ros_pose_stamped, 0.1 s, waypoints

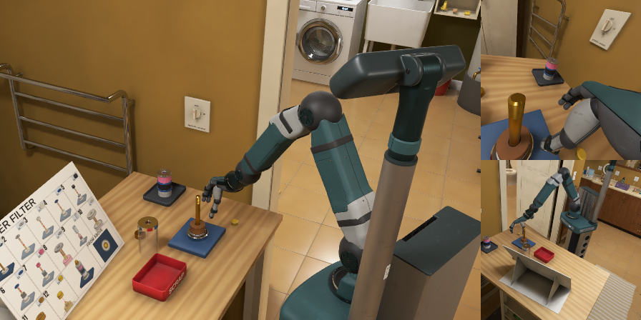R 616 9 85, 16 30 -94, 90 -45 1, 72, tips 15 3 125, 21 90 126, 4 90 125. Base. Camera -398 858 1020, 62 -60 -50, -67 -74 5
pose: {position: {x: 0.6164, y: 0.0086, z: 0.0846}, orientation: {x: -0.837, y: -0.519, z: -0.151, w: 0.088}}
gripper: {position: 0.0720}
thumb: {thumb_x: 0.0153, thumb_y: 0.0031, thumb_z: 0.1245}
index: {index_x: 0.0208, index_y: 0.0901, index_z: 0.1258}
middle: {middle_x: 0.0041, middle_y: 0.0901, middle_z: 0.1255}
base: {forward: 0.0000, left: 0.0000, turn_left: 0.000}

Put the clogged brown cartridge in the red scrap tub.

pose: {position: {x: 0.5820, y: 0.0316, z: 0.0825}, orientation: {x: -0.833, y: -0.526, z: -0.147, w: 0.094}}
gripper: {position: 0.0725}
thumb: {thumb_x: 0.0154, thumb_y: 0.0034, thumb_z: 0.1245}
index: {index_x: 0.0208, index_y: 0.0900, index_z: 0.1258}
middle: {middle_x: 0.0042, middle_y: 0.0903, middle_z: 0.1255}
base: {forward: 0.0001, left: 0.0000, turn_left: 0.000}
